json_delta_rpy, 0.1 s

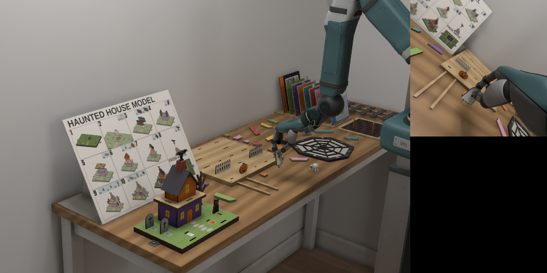R 71 -433 901, 0 -13 -99, -1 -99 13, 0, tips 21 55 118, 22 67 127, 5 37 70. Base. Camera 1620 524 1620, -72 -59 -35, -64 76 3

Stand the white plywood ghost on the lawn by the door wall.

{"arm": {"position": {"x": -0.6, "y": 8.6, "z": 0.5}, "rotation": {"roll": 0.8, "pitch": -0.1, "yaw": -0.2}}}
